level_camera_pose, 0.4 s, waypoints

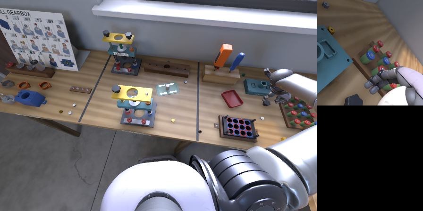R 586 567 320, 0 100 0, 99 0 -15, 48, tips 12 9 105, 20 69 105, 6 70 105, -8 34 56. Base. Head -6 63. Camera 615, 0 89 45, 100 0 0
R647642330500600500599500485048t500500500i500500500m500500500r500500500 B500500500 E500500

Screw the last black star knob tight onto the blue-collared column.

R647648330500600500599500485048m500501500 B500499500 E500499
